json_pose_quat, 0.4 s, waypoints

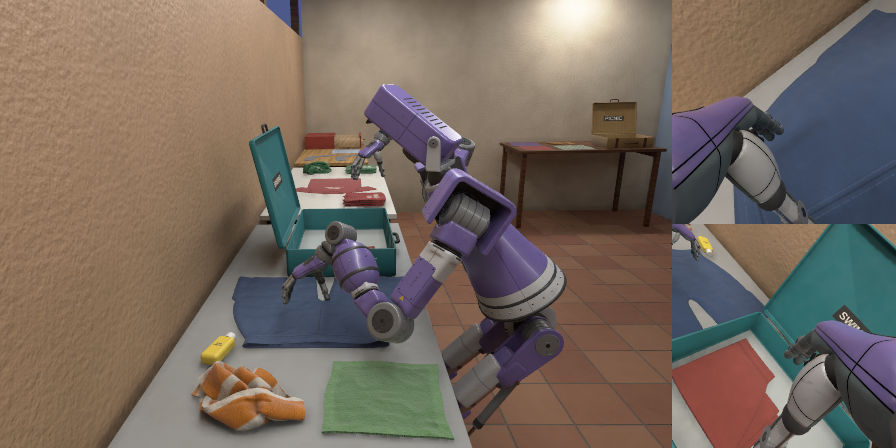R 290 -548 332, 0 0 -100, 92 39 0, 96, tips 15 -11 123, 21 105 124, 4 106 125, -13 106 122. L 486 30 81, 0 0 -100, -100 0 0, 96, tips 15 11 123, 21 -105 124, 4 -106 125, -12 -106 122. Base. Camera 333 1331 683, 5 -96 -28, -100 -4 -2
{"right": {"position": [0.290, -0.548, 0.332], "rotation": [0.001, -0.551, -0.835, 0.001], "gripper": 0.096, "thumb": [0.015, -0.011, 0.123], "index": [0.021, 0.105, 0.124], "middle": [0.004, 0.106, 0.125], "ring": [-0.013, 0.106, 0.122]}, "left": {"position": [0.486, 0.030, 0.081], "rotation": [0.002, 0.707, -0.707, 0.000], "gripper": 0.096, "thumb": [0.015, 0.011, 0.123], "index": [0.021, -0.105, 0.124], "middle": [0.004, -0.106, 0.125], "ring": [-0.012, -0.106, 0.122]}, "base": [0.000, 0.000, 0.000]}

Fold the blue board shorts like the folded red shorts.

{"right": {"position": [0.322, -0.413, 0.298], "rotation": [0.001, -0.602, -0.798, -0.001], "thumb": [0.015, -0.008, 0.124], "index": [0.021, 0.102, 0.125], "middle": [0.004, 0.101, 0.125], "ring": [-0.012, 0.102, 0.122]}, "left": {"position": [0.501, 0.047, 0.085], "thumb": [0.015, 0.008, 0.124], "index": [0.021, -0.102, 0.125], "middle": [0.004, -0.101, 0.125], "ring": [-0.012, -0.102, 0.122]}}
